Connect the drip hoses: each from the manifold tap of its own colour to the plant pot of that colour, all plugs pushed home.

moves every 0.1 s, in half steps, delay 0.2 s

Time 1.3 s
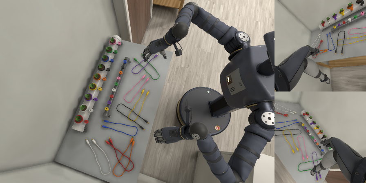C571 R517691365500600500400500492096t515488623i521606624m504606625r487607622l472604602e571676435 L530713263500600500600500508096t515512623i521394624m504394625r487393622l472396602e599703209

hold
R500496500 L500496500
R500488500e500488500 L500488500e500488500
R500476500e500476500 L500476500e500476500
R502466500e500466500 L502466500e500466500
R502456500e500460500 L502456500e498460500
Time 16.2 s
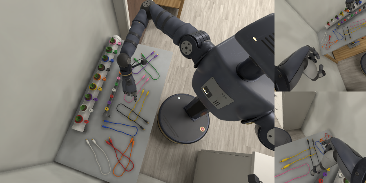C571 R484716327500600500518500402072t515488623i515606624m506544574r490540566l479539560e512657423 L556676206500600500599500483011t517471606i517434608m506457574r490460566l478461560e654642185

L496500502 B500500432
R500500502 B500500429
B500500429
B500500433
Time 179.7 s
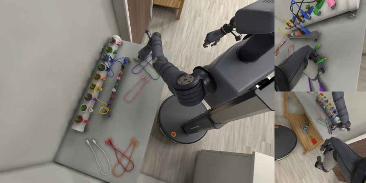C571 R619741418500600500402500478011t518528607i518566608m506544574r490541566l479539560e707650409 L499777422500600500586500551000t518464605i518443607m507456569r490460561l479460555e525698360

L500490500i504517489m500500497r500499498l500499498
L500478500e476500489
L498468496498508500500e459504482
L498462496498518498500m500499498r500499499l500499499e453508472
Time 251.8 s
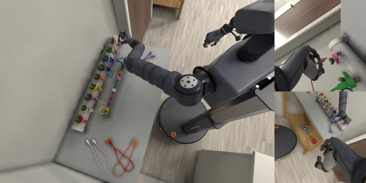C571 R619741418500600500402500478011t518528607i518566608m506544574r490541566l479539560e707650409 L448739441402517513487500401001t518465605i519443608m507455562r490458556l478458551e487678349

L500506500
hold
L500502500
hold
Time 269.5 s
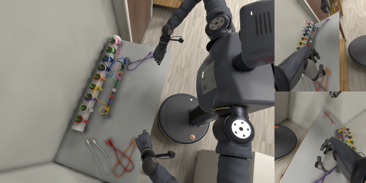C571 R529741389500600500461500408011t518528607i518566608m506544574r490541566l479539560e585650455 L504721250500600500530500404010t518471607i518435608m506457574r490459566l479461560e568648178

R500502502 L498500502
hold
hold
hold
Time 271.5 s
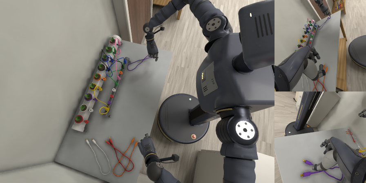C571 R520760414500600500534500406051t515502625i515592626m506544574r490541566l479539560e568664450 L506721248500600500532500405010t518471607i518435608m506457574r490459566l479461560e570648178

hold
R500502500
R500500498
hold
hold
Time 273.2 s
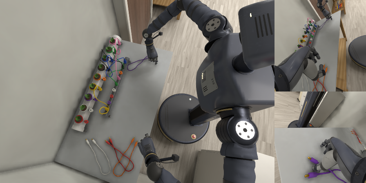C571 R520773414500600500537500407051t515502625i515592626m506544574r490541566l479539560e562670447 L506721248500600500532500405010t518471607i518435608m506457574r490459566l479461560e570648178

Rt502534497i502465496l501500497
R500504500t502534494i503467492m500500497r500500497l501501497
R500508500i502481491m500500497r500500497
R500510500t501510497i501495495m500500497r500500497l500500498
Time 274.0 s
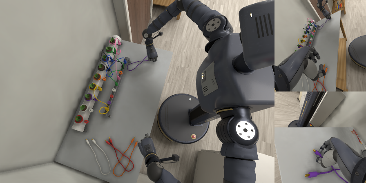C571 R520773414500600500537500407002t517535621i517559619m506544567r490541560l479540554e562671447 L506721248500600500532500405010t518471607i518435608m506457574r490459566l479461560e570648178

R502522498t500505499m500500497r500501498l500501498
R502524498r499501498
R504528498m500501498l500501499
R504528498r500501499
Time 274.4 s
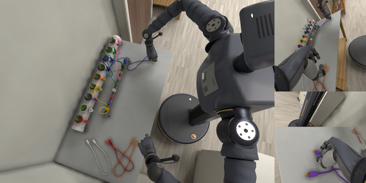C571 R520774414499600501537501407001t518536620i518560618m506544564r490542557l478541552e562671447 L506721247500600500532500405010t518471607i518435608m506457574r490459566l479461560e570648178

Rr500501499
Ri500496498
hold
hold
R506528496t500507495i502490488
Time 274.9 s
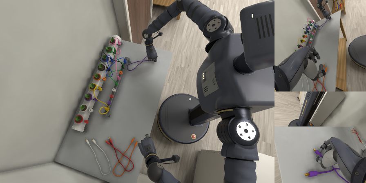C571 R520774414499600501537501407001t518536619i518560618m506545563r490543556l478542551e561671447 L507721247500600500532500405010t518471607i518435608m506457574r490459566l479461560e570648178

Rt501511483i504487478
Rt501511476
R504522498t501513479i503489488
Rt502525481i504473488
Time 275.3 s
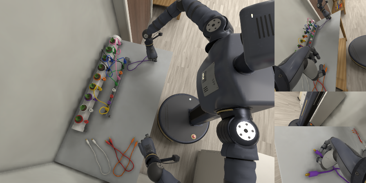C571 R520775414500600501537501407002t518534613i519558607m506545563r490543556l478542551e561672446 L506721248500600500532500405010t518471607i518435608m506457574r490459566l479461560e570648178

Rt501520491
Rt502520493i505473488
Rt504523489i505475483
R500502502t505525486i506475481
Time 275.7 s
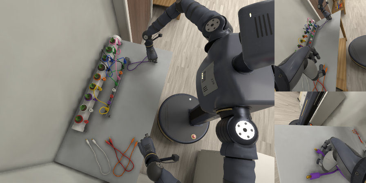C571 R520777413500600500537500407000t516536607i518557610m506545563r490543556l478542551e561673446 L506721248500600500532500405010t518471607i518435608m506457574r490459566l479461560e570648178

R500492500
R504482490
R513472469
R522468445
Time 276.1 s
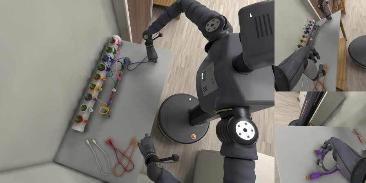C571 R520775413500600500537500407000t516536609i518557610m506545563r490543556l478542551e562672447 L506721248500600500532500405010t518471607i518435608m506457574r490459566l479461560e570648178

R531470423
R531466413498504504500t505525487i506475480
R521448415496514510500
R501436422495522516500i506475479e525464515
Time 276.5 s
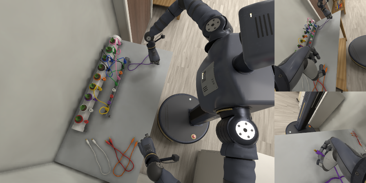C571 R525769400500600500537500407000t516536609i518557610m506545563r490543556l478542551e565668449 L506721248500600500532500405010t518471607i518435608m506457574r490459566l479461560e570648178

R471438425493524520500e506478506
R447450424493522522500e490496498
R433460424495522522500i506474478e476506493
R429466427495522524500t506524487
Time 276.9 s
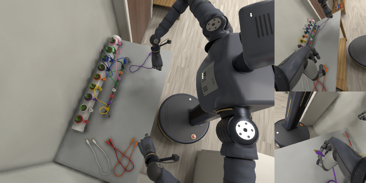C571 R523757383487599497522500403000t516536610i518557610m506545563r490543556l478542551e567664450 L506721248500600500532500405010t518471607i518435608m506457574r490459566l479461560e570648178

R427468429497522528500
R427470429497520530500
R425470429497518532500
R425474429499518532500i507475477
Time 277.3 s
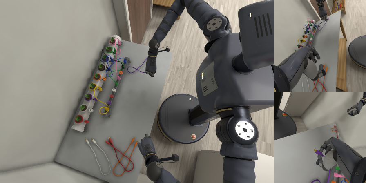C571 R507749368468595499506501400001t518535610i518556610m506545563r490543556l478542551e559667447 L506721248500600500532500405010t518471607i518435608m506457574r490459566l479461560e570648178

R425476429501518534500
R425476431501518536500
R427476435503516536500
R430480437505516538500t501525487
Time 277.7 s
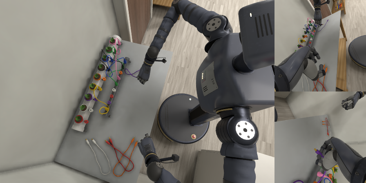C571 R490743352447585503494500400001t520534610i518556610m506545563r490543556l478542551e552680439 L506721248500600500532500405010t518471607i518435608m506457574r490459566l479461560e570648178

R432484437505516538500
R434488438507514538500
R436490440509512538500
R438494440509510538500i507475477
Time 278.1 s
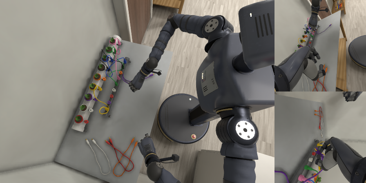C571 R474738338427568512483499401001t520534611i518556610m506545563r490543556l478542551e548697425 L506721248500600500532500405010t518471607i518435608m506457574r490459566l479461560e570648178

R438498440509510538500
R440506442509510538500
R440514446511510538500
R442528454511508536500
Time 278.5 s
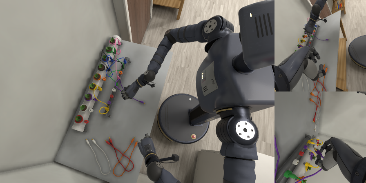C571 R460735326413545521476499403001t520534611i518556610m506545562r490543556l478542551e546710406 L506721248500600500532500405010t518471607i518435608m506457574r490459566l479461560e570648178

R445548470511506532500e515538413
R448562488509504524500e509526426
R444560506506502512500e494508448
R443546518e481496467
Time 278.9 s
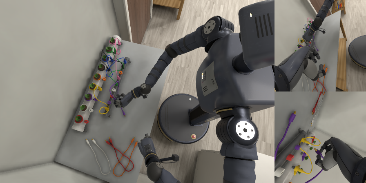C571 R447741317406521529471499404001t520534611i518556610m506545562r490543556l478542551e548718387 L506721248500600500532500405010t518471607i518435608m506457574r490459566l479461560e570648178

R445526524e475488481
R457512518e475488487
R468504513
R480504507
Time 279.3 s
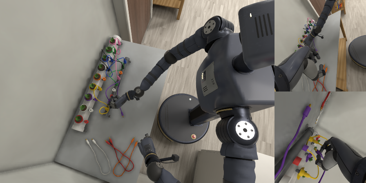C571 R436748320406517529470500405001t520534611i518556610m506545562r490543556l478542551e543716382 L506721248500600500532500405010t518471607i518435608m506457574r490459566l479461560e570648178

R490504504
R498506502
hold
R500502500
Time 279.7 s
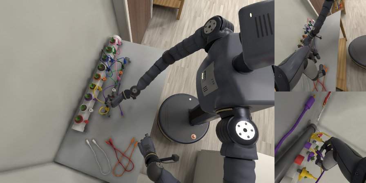C571 R432749321406518529470500405001t520534611i518556610m506545562r490543556l478542551e541715381 L506721248500600500532500405010t518471607i518435608m506457574r490459566l479461560e570648178

hold
hold
R516482497
R534464497500502498500
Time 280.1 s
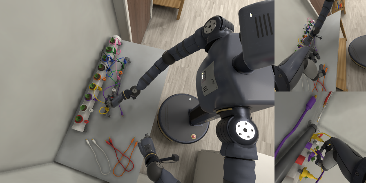C571 R432750321406518529470500405001t520534611i518556610m506545562r490543556l478542551e541715381 L506721248500600500532500405010t518471607i518435608m506457574r490459566l479461560e570648178

R554460500496506488500
R568470503491508478500t500525486i507475476
R572490503489508468500e510494548
R566506506489508466500e506492540
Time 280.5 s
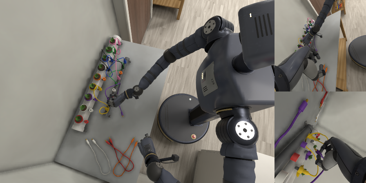C571 R440743321408524531468500405001t520534611i518556609m506545562r490543556l478542551e545716388 L506721248500600500532500405010t518471607i518435608m506457574r490459566l479461560e570648178

R558514508487508464500
R554520508487508464500
R548518506487506466500
R544520504485506467500
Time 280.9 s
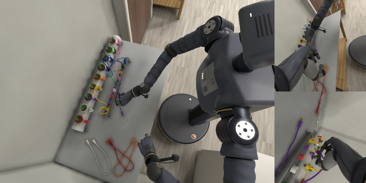C571 R455746322419548533463500407001t520534611i518556609m506545562r490543556l478542551e547715396 L506721248500600500532500405010t518471607i518435608m506457574r490459566l479461560e570648178

R540522504485506467500
R538524505485504465500
R536522505485504465500
R534522503485504467500
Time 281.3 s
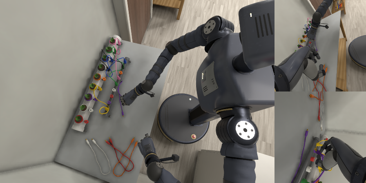C571 R465751323435570529459500409001t519534611i518556609m506545562r490543556l478542551e548714399 L506721248500600500532500405010t518471607i518435608m506457574r490459566l479461560e570648178

R532524503485504467500
R528524503483502467500
R526524503483502467500
R524526503483504467500
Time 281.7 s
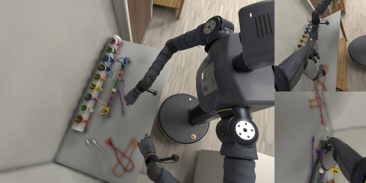C571 R473757324455587522457500410001t519534611i518556609m506545562r490543556l478542551e548713402 L506721248500600500532500405010t518471607i518435608m506457574r490459566l479461560e570648178

R522528503485504467500
R520530501485502467500
R518530501483502467500
R514532501483502469500
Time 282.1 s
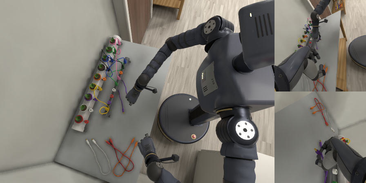C571 R479763324478597511455500411001t519534611i518556609m506545562r490543556l478542551e546711404 L506721248500600500532500405010t518471607i518435608m506457574r490459566l479461560e570648178

R512538502487500476500
R512544502491500486500
R510540500
R506528500500500498500
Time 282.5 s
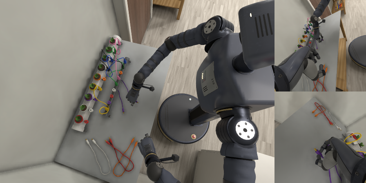C571 R483771324498600501454500411001t519534611i518556609m506545562r490543556l478542551e546711403 L506721248500600500532500405010t518471607i518435608m506457574r490459566l479461560e570648178

R502514500
R500508500t499520491i505479483
Rt500507497i502492495
Rt500499500i500501500
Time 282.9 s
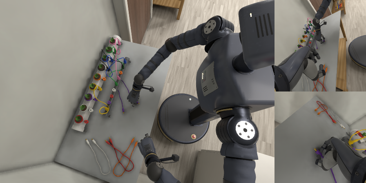C571 R484776323500600500454500411001t519534611i518556609m506545562r490543556l478542551e546712402 L506721248500600500532500405010t518471607i518435608m506457574r490459566l479461560e570648178

Rt500498500i499502500
R500502502t500497500i499503500
Rt500495500i499503499
Rt499490497i499511498m500499505r500498504l501498502
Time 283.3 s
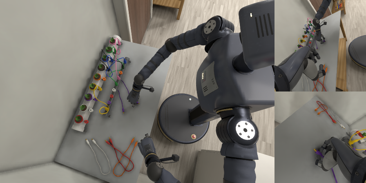C571 R484776323500600500454500411004t519532611i518558610m506545562r490543556l478542551e546712402 L506721248500600500532500405010t518471607i518435608m506457574r490459566l479461560e570648178

Rt498491496i499509498m500499506r500499504l501497503
Rt498495496i499505499m500500506r500498507l500498505
Rt499502499m500500506l500499504
Rt500504500i500499500m500500505r500500504
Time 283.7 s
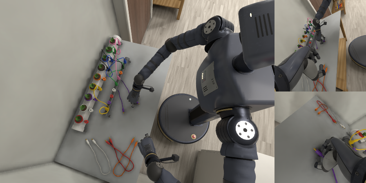C571 R484776324500600500454500411017t518523607i517568608m506544567r490541559l479539554e546712402 L506721248500600500532500405010t518471607i518435608m506457574r490459566l479461560e570648178

Rm500499504r500500502l501500502
Rm500500502r500500502
Rr500500502l501500502
Rm500500501l500500502
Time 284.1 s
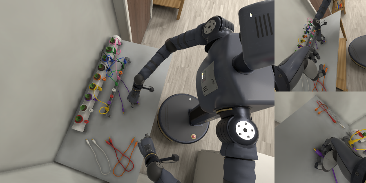C571 R484776324500600500454500411013t518527607i517567608m506544574r490541565l479539559e546712402 L506721248500600500532500405010t518471607i518435608m506457574r490459566l479461560e570648178

Rr500500501
hold
R500500500500502500500
R502502502498508500500
R502504502498516500500
R502506504500522500500
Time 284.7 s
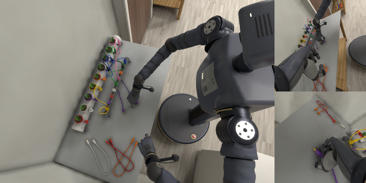C571 R484776324500600500452500412013t518527607i517567608m506543574r490540566l479539560e547712402 L506721248500600500532500405010t518471607i518435608m506457574r490459566l479461560e570648178

R500504504500520500500
R502502502500512500500
hold
R500502500
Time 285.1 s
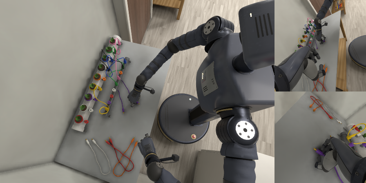C571 R484777324500600500441500419013t518527607i517567608m506543574r490540566l479539560e551715401 L506721248500600500532500405010t518471607i518435608m506457574r490459566l479461560e570648178

hold
Rt500505499i501495500
hold
Rt500504500
Rt500502500i500495500
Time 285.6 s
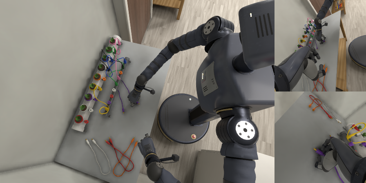C571 R484777324500600500441500419008t518530606i518563607m506543574r490540566l479539560e551715401 L506721248500600500532500405010t518471607i518435608m506457574r490459566l479461560e570648178

hold
Rt500502500i500496500
Rt500503500i501495500
Rt500499500i500499500
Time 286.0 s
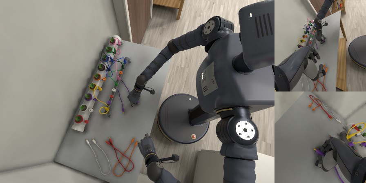C571 R484777324500600500441500419004t518533606i518559608m506543574r490540566l479539560e551715401 L506721248500600500532500405010t518471607i518435608m506457574r490459566l479461560e570648178

Rt501505497i501494497m500500499r500500499l500500499
Rt501513492i502488492m500500497r500500497l501500497
Rt502518490i503484490
Rm500500497r500500497l501501497
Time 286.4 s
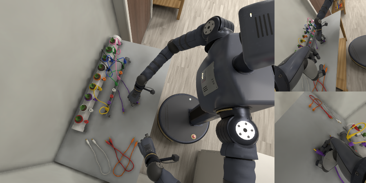C571 R484777324500600500441500419001t518534605i519557607m506543573r490540565l479539558e551715401 L506721248500600500532500405010t518471607i518435608m506457574r490459566l479461560e570648178

Rt502517492i503484491m500500497r500500497l501501497
Rm500500497
Rm500500497r500500497l500500498
Rt503516491m500500497l500500498
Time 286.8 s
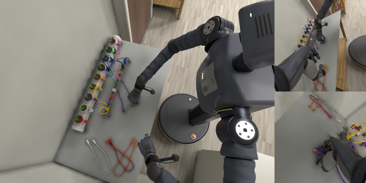C571 R484777324500600500441500419000t517536605i520557607m506543569r490540561l479540555e551715401 L506721248500600500532500405010t518471607i518435608m506457574r490459566l479461560e570648178

Ri503483490m500500497r500501497l500500498
R500494500
R500484500m500501497r500501498l500501499
R498470500504500504500
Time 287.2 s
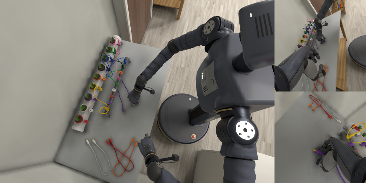C571 R484777324500600500441500419000t517536605i519557607m506543565r490541558l479540552e551715402 L506721248500600500532500405010t518471607i518435608m506457574r490459566l479461560e570648178

R496458498508498510500r499501498l500501499
R494452496513494518500
R492450494517492525500
R488448492519492529500
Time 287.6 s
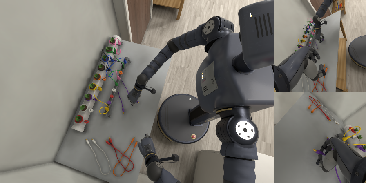C571 R483769324493600505442500418000t517536605i519557607m506544563r490542556l478541551e550714403 L506721248500600500532500405010t518471607i518435608m506457574r490459566l479461560e570648178

R486448491521492531500
R484450489521492531500
R481454487519490531500
R477454487519490531500e482494491
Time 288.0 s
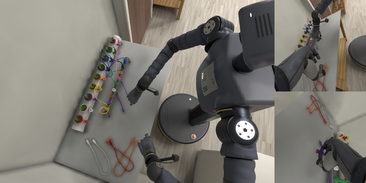C571 R479758323470594518447500415000t517536605i519557607m506544563r490542556l478541551e549714401 L506721248500600500532500405010t518471607i518435608m506457574r490459566l479461560e570648178

R477456487519492531500
R473456487517492531500
R473460485517490531500
R471460485517490533500
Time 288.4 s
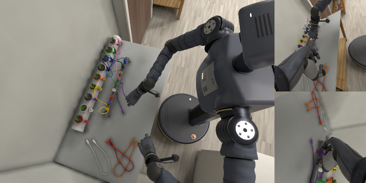C571 R473748320448581528453500412000t517536605i519557607m506544563r490542556l478541551e546713399 L506721248500600500532500405010t518471607i518435608m506457574r490459566l479461560e570648178

R467462487515492533500
R464468489515492533500
R460474490515490533500
R456480492515490533500
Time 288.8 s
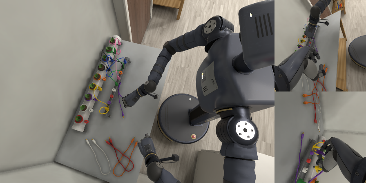C571 R466739318429562532459500409000t517536605i519557607m506544563r490542556l478541551e543712396 L506721248500600500532500405010t518471607i518435608m506457574r490459566l479461560e570648178

R452490494513492534500
R452504498513492536500
R454514500511492536500
R458530504511492534500e507510484
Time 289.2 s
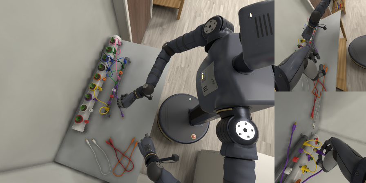C571 R455736316414539533465500406000t517536605i519557607m506544563r490542556l478541551e542713393 L506721248500600500532500405010t518471607i518435608m506457574r490459566l479461560e570648178

R458548508509492530500
R456556510507494520500t504516492i504483488m500501499r500501500l500501500
R449548516
R445530518
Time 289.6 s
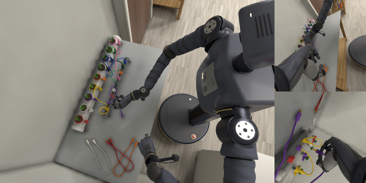C571 R445744317406518530469500405000t517536605i519557607m506545563r490542556l478541551e544715388 L506721248500600500532500405010t518471607i518435608m506457574r490459566l479461560e570648178

R447514518
R458506514
R470502511
R482502507
